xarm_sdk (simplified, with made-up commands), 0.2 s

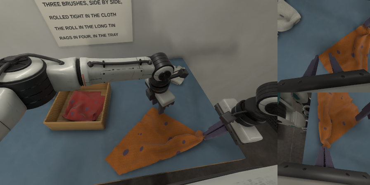R 279 -312 42, 8 14 -99, 100 -4 7, 3. L 438 -153 49, 12 -13 -98, -96 -27 -8, 44. Base. Head -10 50. Camera 146 -14 520, 63 -11 -77, -18 -98 0
right.set_servo_cartesian([278.9, -312.4, 41.8, 175.9, -7.9, 88.3])
right.set_gripper_position(17)
left.set_servo_cartesian([437.8, -153.3, 48.8, -175.2, -8.9, -74.7])
left.set_gripper_position(290)
base.move(0.0, 0.0, 0.0)
head.move(-10.1, 49.9)

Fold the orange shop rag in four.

right.set_servo_cartesian([278.7, -312.4, 41.8, 175.9, -7.9, 88.4])
right.set_gripper_position(26)
left.set_servo_cartesian([438.3, -155.0, 47.2, -176.0, -10.2, -66.1])
head.move(-10.2, 49.9)
